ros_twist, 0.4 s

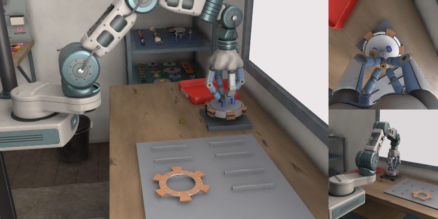R 675 22 114, 0 0 -100, 14 -99 0, 27, tips 0 -23 157, 23 0 157, 0 23 157, -23 0 157. Base. Camera 355 -1121 582, 9 91 -41, 99 -11 -2

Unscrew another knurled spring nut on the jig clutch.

twist: {linear: {x: 0.000, y: -0.002, z: -0.005}, angular: {x: 0.00, y: 0.01, z: -2.22}}
gripper: {position: 0.027}
thumb: {thumb_x: 0.000, thumb_y: 0.000, thumb_z: 0.000}
index: {index_x: 0.000, index_y: 0.000, index_z: 0.000}
middle: {middle_x: 0.000, middle_y: 0.000, middle_z: 0.000}
ring: {ring_x: 0.000, ring_y: 0.000, ring_z: 0.000}
cmd_vel: {linear: {x: 0.000, y: 0.000}, angular: {z: 0.000}}
